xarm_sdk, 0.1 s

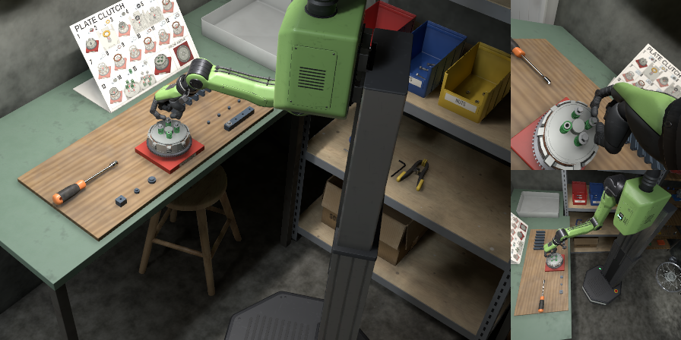R 488 -249 966, 0 0 -100, 96 -27 0, 0, tips 9 37 106, 27 55 107, 7 45 70, -10 42 62. Base. Camera -66 1304 2317, 13 -71 -69, -98 -21 4
arm.set_servo_cartesian([488.2, -248.6, 966.3, -179.8, 0.2, 74.2])
arm.set_gripper_position(0)
arm.move_thumb(8.8, 36.6, 105.7)
arm.move_index(26.8, 55.0, 107.2)
arm.move_middle(6.8, 44.9, 69.5)
arm.move_ring(-10.3, 42.2, 61.9)
base.move(0.0, 0.0, 0.0)

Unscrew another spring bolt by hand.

arm.set_servo_cartesian([488.2, -248.6, 966.7, -179.9, 0.2, 74.1])
arm.set_gripper_position(26)
arm.move_thumb(11.8, 33.6, 105.7)
arm.move_index(23.8, 59.0, 108.2)
arm.move_middle(6.7, 45.0, 68.8)
arm.move_ring(-10.3, 42.1, 61.5)
